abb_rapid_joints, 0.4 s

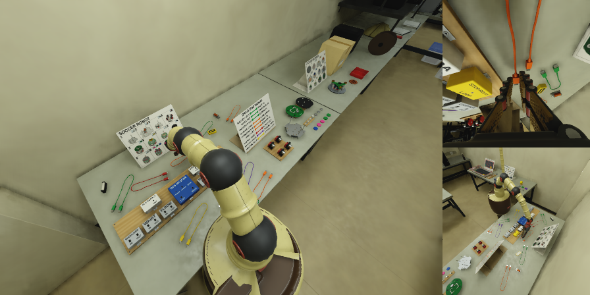R joints 8 48 55 40 122 -44 -40, 703 -262 66, 5 -61 -79, 97 -14 18, 15. Torso joints 361. Base. Camera 35 138 1085, 44 -42 -80, -69 -72 0
MoveAbsJ [8.1,47.8,54.7,40.2,121.6,-44.4,-40.4], vmax, fine, tool0;
g_MoveTo 14.7;
Set_torso [360.8];
Set_base [0.0,0.0,0.0];

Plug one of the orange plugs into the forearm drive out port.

MoveAbsJ [8.8,40.6,57.0,44.2,121.6,-42.7,-37.6], vmax, fine, tool0;
g_MoveTo 0.0;
